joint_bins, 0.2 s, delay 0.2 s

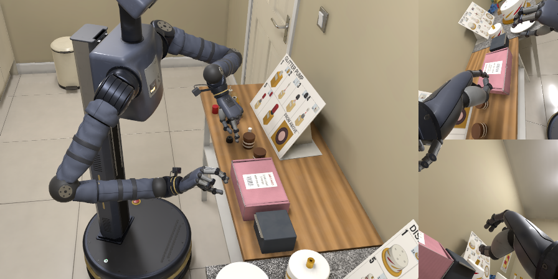R joints -28 41 -16 121 67 45 -51, 446 -274 166, 97 -5 -23, 24 10 97, 40, tips 15 19 125, 24 74 125, 7 74 125, -10 41 66, -22 39 59. L joints 64 27 -72 130 42 -90 59, 408 -5 187, 0 0 -100, -84 54 0, 0, tips 33 -78 94, 29 -110 121, 5 -40 64, -10 -38 59, -22 -37 54. Torso joints 717. Base. Camera 610 -1308 1187, -16 77 -62, 97 23 4

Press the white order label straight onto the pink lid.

done
